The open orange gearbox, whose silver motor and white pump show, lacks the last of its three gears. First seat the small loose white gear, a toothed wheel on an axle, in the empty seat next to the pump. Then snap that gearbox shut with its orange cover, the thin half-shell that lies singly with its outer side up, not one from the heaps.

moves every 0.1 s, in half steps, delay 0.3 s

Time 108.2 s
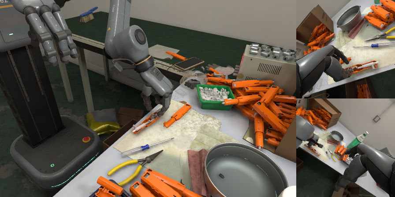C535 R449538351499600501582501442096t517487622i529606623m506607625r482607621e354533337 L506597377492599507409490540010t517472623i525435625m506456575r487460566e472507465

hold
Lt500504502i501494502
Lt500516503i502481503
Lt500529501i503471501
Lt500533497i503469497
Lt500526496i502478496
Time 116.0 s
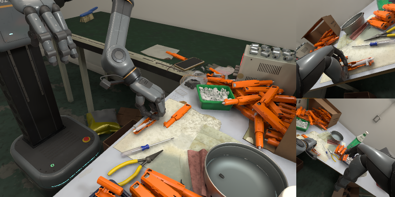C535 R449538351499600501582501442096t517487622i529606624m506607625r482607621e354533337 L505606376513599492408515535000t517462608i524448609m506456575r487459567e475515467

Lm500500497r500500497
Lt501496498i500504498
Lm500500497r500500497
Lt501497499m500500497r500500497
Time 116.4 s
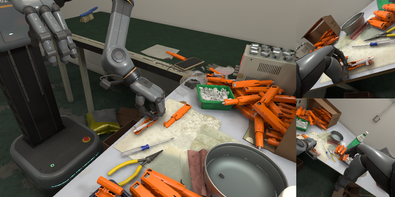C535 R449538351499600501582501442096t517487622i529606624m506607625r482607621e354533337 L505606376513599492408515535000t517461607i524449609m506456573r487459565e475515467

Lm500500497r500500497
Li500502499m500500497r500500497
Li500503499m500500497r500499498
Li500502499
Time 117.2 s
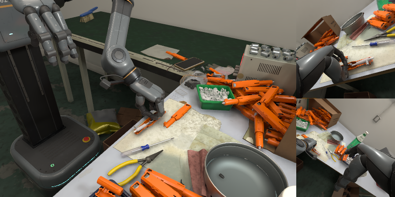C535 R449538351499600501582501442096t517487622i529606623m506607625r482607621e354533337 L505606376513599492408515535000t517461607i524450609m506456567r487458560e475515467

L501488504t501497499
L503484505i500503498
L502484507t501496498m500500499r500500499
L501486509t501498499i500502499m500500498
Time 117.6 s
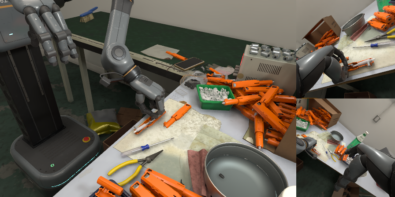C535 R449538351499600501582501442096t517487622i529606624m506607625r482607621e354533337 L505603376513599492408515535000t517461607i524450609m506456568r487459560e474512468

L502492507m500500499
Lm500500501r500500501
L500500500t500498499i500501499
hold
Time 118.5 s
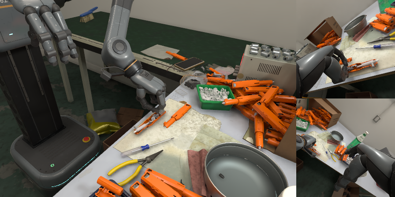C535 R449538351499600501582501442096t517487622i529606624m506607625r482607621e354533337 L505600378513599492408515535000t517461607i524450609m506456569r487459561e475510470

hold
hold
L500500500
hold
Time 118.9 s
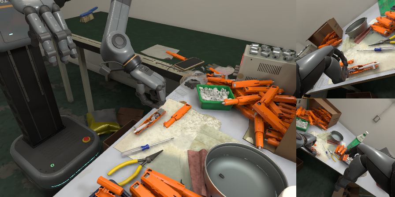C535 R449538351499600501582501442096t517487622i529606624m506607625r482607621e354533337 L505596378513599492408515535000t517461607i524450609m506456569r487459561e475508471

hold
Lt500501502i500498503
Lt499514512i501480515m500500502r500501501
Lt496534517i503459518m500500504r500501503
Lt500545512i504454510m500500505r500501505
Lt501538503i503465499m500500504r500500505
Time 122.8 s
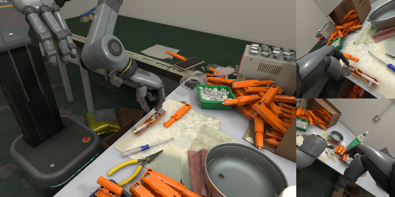C535 R449538351499600501582501442096t517487622i529606624m506607625r482607621e354533337 L504595376508600500405508470004t517468624i525439624m506456575r487460567e466515453

L501498498499486502500
L499500497501486503500e483504482
L499500497502486501500
L499498497500488500500
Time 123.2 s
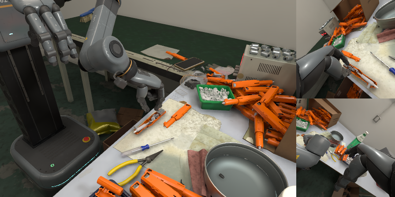C535 R449538351499600501582501442096t517487622i529606624m506607625r482607621e354533337 L503595376507600501409507460004t517468624i525439624m506456575r487460567e464517451

L500498500499486502500
L500500500499486502500
L498500499502488501500
L498500499502492501500
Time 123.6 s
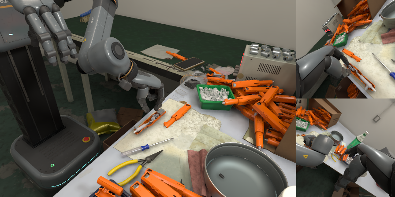C535 R449538351499600501582501442096t517487622i529606624m506607625r482607621e354533337 L503595376506600502413506451004t517468624i525439624m506456575r487460567e461519447

L500502500500496500500
L500504500
L500504500
L500504500
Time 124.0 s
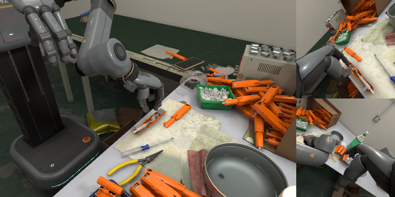C535 R449538351499600501582501442096t517487622i529606623m506607625r482607621e354533337 L503595376505600503417506444004t517468624i525439624m506456575r487460567e460521446

hold
L500504500
hold
L500504500
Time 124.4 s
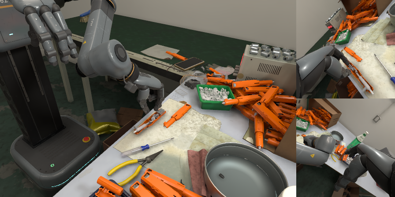C535 R449538351499600501582501442096t517487622i529606624m506607625r482607621e354533337 L503596376505600502417506444004t517468624i525439624m506456575r487460567e460521445

hold
L500502500
hold
hold
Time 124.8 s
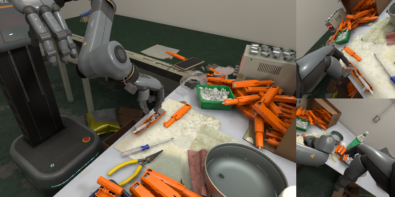C535 R449538351499600501582501442096t517487622i529606623m506607625r482607621e354533337 L503597376505600502417506444004t517468624i525439624m506456575r487460567e459522445

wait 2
Rr501492501
Rr503463497
Rr505438472
Rr504446451
Rr502472455
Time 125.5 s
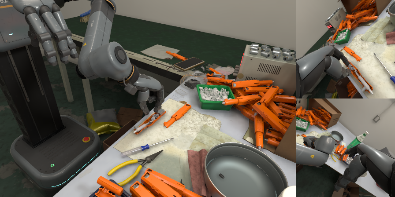C535 R449538351499600501582501442096t517487622i529606624m506607625r483594622e354533337 L503597376505600502417506444004t517468624i525439624m506456575r487460567e459522445

Rr500493475
hold
Rr500500494
Rt500505502i499495501m500494500 L503498505500508500500
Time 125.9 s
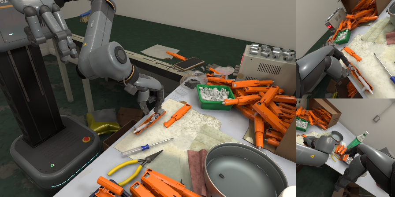C535 R449538351499600501582501442096t517487622i529606624m506607625r487540573e354533337 L503597376505600502417506444004t517468624i525439624m506456575r487460567e459522445

Rt500511502i499489501m500489500 L506492513500524500500
Rt500511502i499489501m500488500 L509488518499534502500
Rt500511500i499488500m500488500 L510488520499536502500
Rt500510500i499489500m500488500 L508488520500538500500
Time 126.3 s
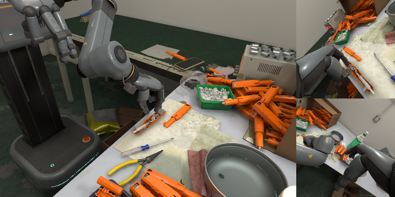C535 R449539350499600501582501442093t517492623i528600625m506601625r487540567e354533337 L504596377505600502413506451004t517468624i525439624m506456575r487460567e462519449

Rt500510500i499489500m500488500 L508488520500538500500e526460549
Rt500512500i499489500m500488500 L509486518499536502500
Rt500511500i499489500m500488500 L511486518499536502500
Rt500509500i499488500m500488500 L510488520500536500500
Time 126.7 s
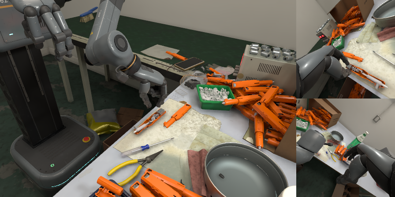C535 R449538351499600501582501442064t517505624i527585625m506586625r487540567e354533337 L506593381505600501403505478004t517468624i525439624m506456575r487460567e469510460

Rt500509500i499488500m500488500 L510488520500536500500
Rt500509500i499494500m500495500 L511490518500536500500
Rt500510500i500495500m500495500 L511492516500536500500
Rt500507499i500494499m500495499r500500499 L509494516500538500500e512488546
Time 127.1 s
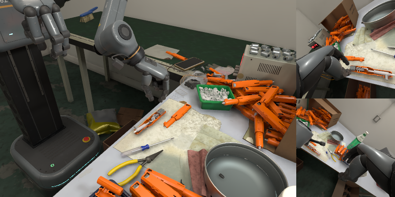C535 R449538351499600501582501442038t517517624i526571625m506571625r487540567e354533337 L508591385505600499400505506004t517468624i525439624m506456575r487460567e474505471

Rt500501500i500498500m500498500r500501500 L509496516501536498500e509488543
Rt500503499i500498499m500498499 L510496514499536497500e507492541
Rt501514496i500494498m500494498r500500498 L513496513499536497500
R513514504t500502500i500501500m500501500r500499500 L513498513501536498500
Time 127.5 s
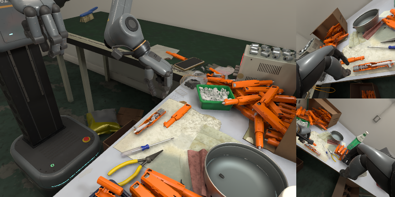C535 R449538351499600501582501442022t517526624i525564624m506565624r487540566e354533337 L510589389505600498406505533004t517468624i525439624m506456575r487460567e477503481

R537540510m500502501 L512498515501536498500
R552558514500502500500r500500501 L512500515499536497500
R558562515 L512500515499538497500
R556560515 L510498514501536498500e500492525
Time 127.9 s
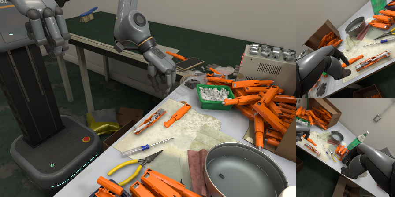C535 R453542352499600501582501442018t517531623i525564624m506565624r487540566e357535338 L512588392506600497419507558004t517468624i525439624m506456575r487460567e478502490

R556560515499502497500t500499500 L511496512501536496500e498490518
R554562514 L511498512499536496500e497490516
R556562517 L511498512499536497500e497490516
R556562517 L512498515501536498500e497490509
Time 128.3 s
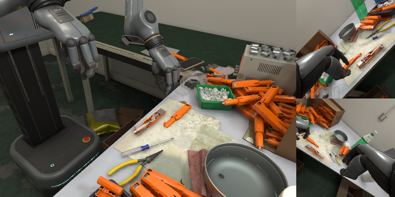C535 R466556355499600501581501441022t517528624i525566624m506566625r487540567e366541340 L515588395508600495439508579004t517468624i525439624m506456575r487460567e478501496

R556562515498502499500 L510500514501538498500e494484500
R551556513 L509498511501534498500e490476486
R540548512 L510496508501528496500e492480487
R535540510 L508498509501524496500e504508506
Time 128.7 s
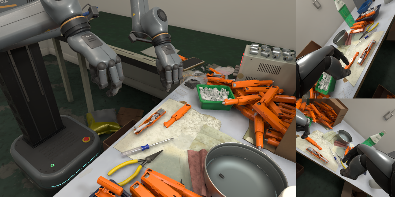C535 R478570359499600500580501440022t517528623i525566624m506566625r487540567e375546345 L517588398507599493464509593004t517468624i525439624m506456575r487460567e477499498

R535540510 L505500510501526496500e517544531
R539542511 L510500514501532496500e522564541
R536544512 L511500516501536498500
R528540510499502497500 L511498516501538498500
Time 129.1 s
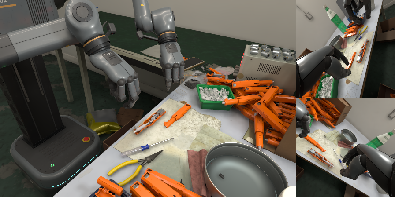C535 R486580361499600500580500440022t517528623i525566624m506566625r487540567e382549349 L519587399509599491483510598004t517468624i525439624m506456575r487460567e478501499

R523538508 L510498514501538496500
R521536507 L511496512501538496500
R521536507 L507498511501532498500
R521536507
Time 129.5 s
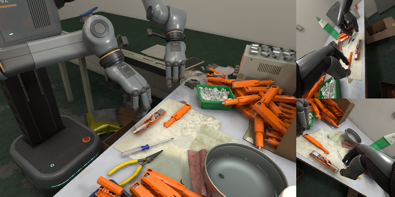C535 R493589363500600499579500439022t517528623i525566624m506566625r487540567e387552353 L521587402508599489511510599004t517468624i525439624m506456575r487460567e481514505

R516528508
R508512503 L500500500501500498500
L500500500
hold
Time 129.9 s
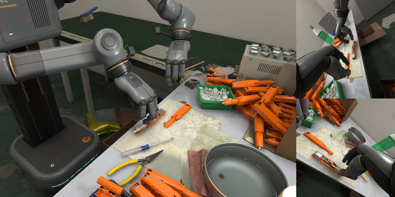C535 R498597365500600499579500439022t517528623i525566624m506566625r487540567e390555357 L522587404507599488525510596004t517468624i525439624m506456575r487460567e482518504

R500500500
R498504499499500502500
R496512499499502504500
R496518499498504506500
R496520499499504508500
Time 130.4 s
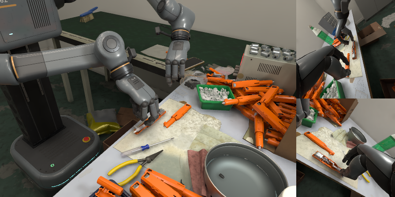C535 R498597365500600499579499439022t517528623i525566624m506566625r487540567e390555357 L522587404508599488525509596004t517468624i525439624m506456575r487460567e482518504

R496518499
R498514499499500502500
R498512499
R500510500
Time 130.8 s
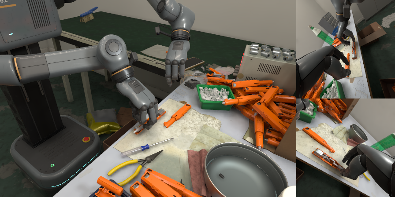C535 R497601364495600499578503437022t517528623i525566624m506566625r487540567e391556359 L522587404508599489525509596004t517468624i525439624m506456575r487460567e482518504

R500508500
hold
hold
hold
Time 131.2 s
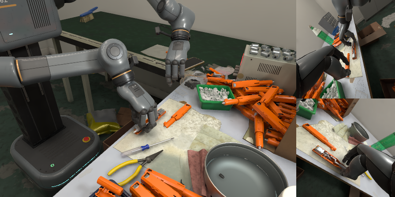C535 R497604364495600498578503437022t517528623i525566624m506566625r487540567e391557359 L522587404508599488525509596004t517468624i525439624m506456575r487460567e482518504

R499500502499500497500
R499498502496500494500e494498494
R497500501496500494500e492496491
R498500499496500494500e492500493
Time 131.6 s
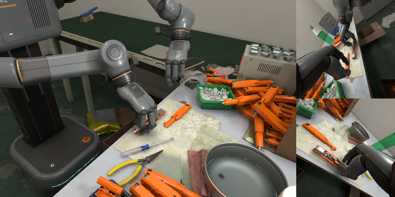C535 R497604364496600498578502437022t517528623i525566624m506566625r487540567e391557359 L522587404508599488525509596004t517468624i525439624m506456575r487460567e482518504

R500500500497500495500e494504498
R500500500
hold
hold
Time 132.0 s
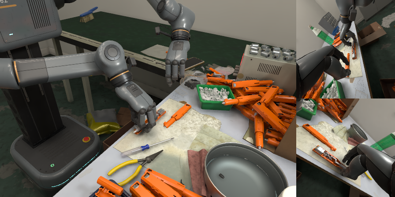C535 R496604364500600495578497437022t517528623i525566624m506566625r487540567e389557358 L522587404508599488525509596004t517468624i525439624m506456575r487460567e482518504

Rt500503500i500498500m500497500
Rt500505500i500496500m500495500
Ri500496500m500495500
Rt500504500i500495500m500495500
Rt500504500i500495500m500495500
Rt500504500i500495500m500495500
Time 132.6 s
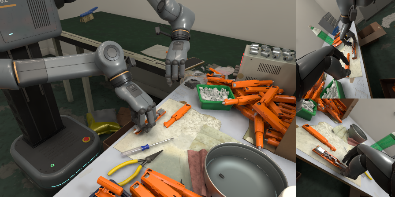C535 R496604365500600495578497437016t517531623i525563625m506562625r487540567e389557358 L522587404508599489525509596004t517468624i525439624m506456575r487460567e482518504

Rt500504500i500495500m500495500
Rt500504500i500495500m500495500
Rt500504500i500495500m500499500
Rt500505500i500496500
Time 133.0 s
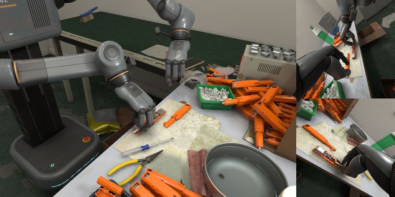C535 R497604365500600495578497437006t517535624i524558625m506557625r487540567e389557358 L522587404508599489525509596004t517468624i525439624m506456575r487460567e482518504

Rt500503499i500499499m500497498
Rt501506497i500498498m500494497r500500498
Rr500500497
Rt501507497i500497499
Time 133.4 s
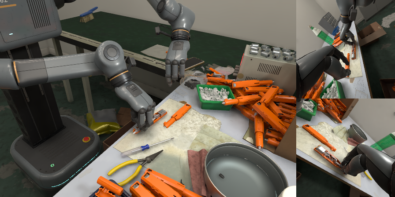C535 R497604365500600495578497437000t517538624i524553625m506556625r487540567e389557358 L522587404508599488525509596004t517468624i525439624m506456575r487460567e482518504

Rr500500497
Rr500500497
hold
Rr500500497
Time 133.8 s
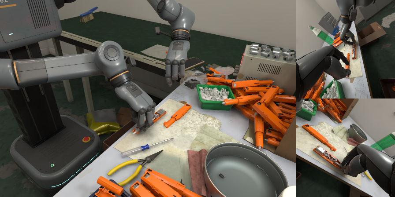C535 R497604365500600495578497437000t517537623i524553624m506555625r487540564e389557358 L522587404508599489525509596004t517468624i525439624m506456575r487460567e482518504

hold
hold
R500498500r500501498
R500494500
R500492500
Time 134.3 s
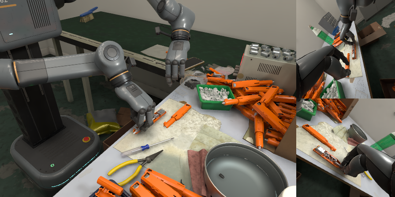C535 R497604365500600495578497437000t517537623i524553624m506555625r487540559e389557358 L522587404508599488525509596004t517468624i525439624m506456575r487460567e482518504

R500492500r500501499
R498490499
R498488499
R500488500
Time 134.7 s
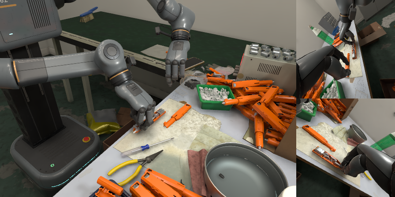C535 R497602365500600495578497437000t517537623i524553624m506555625r487541558e389556357 L522587404508599488525509596004t517468624i525439624m506456575r487460567e482518504

R500490500
R499494502
hold
hold
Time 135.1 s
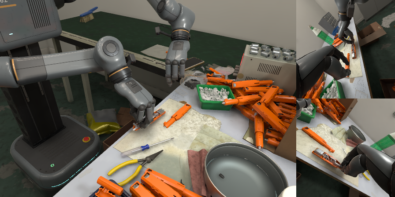C535 R496600364500600495578497437000t517537623i524551624m506555625r487542557e389556357 L522587404508599488525509596004t517468624i525439624m506456575r487460567e482518504

R500506500
R500514500
R500516500
R500512500
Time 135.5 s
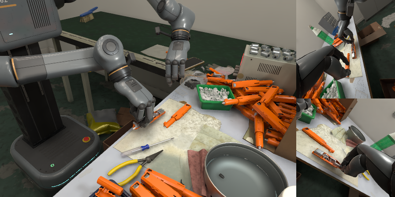C535 R496600364500600495578497437000t517538623i524551624m506556625r487542557e389556357 L522587404508599488525509596004t517468624i525439624m506456575r487460567e482518504

R500510500
R500508500
hold
hold
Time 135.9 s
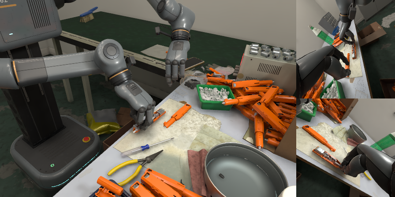C535 R496603365500600495578497437000t517538623i524551623m506556625r487542557e389557358 L522587404508599488525509596004t517468624i525439624m506456575r487460567e482518504

hold
Rt501507498i500501500r500501499
Rt501502499i500505500m500499498r500500502
Rt500494500i501511501m500506499r500499505
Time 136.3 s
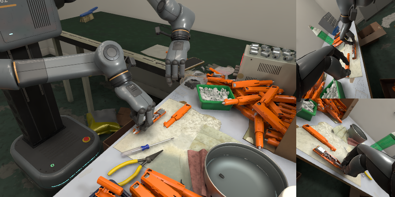C535 R496604365500600495578497437000t517537623i524551623m506556625r487542557e389557358 L522587404508599488525509596004t517468624i525439624m506456575r487460567e482518504

Rt500490500i501512501m500510499r500498509
Rt500490501i501511501r500498507
Rr500499505
hold
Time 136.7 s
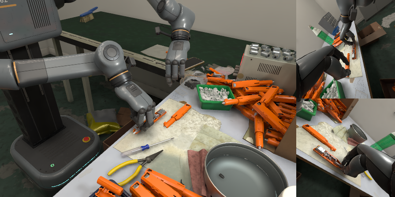C535 R496604365500600495578497437011t517533623i525560624m506560624r487541562e389557358 L522587404508599488525509596004t517468624i525439624m506456575r487460567e482518504

hold
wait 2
R500484500t500496500i500504500m500504500
R500470500500498500500t500491500i501509500m500510500
R498470499500494500500t500486500i501514500m500515500
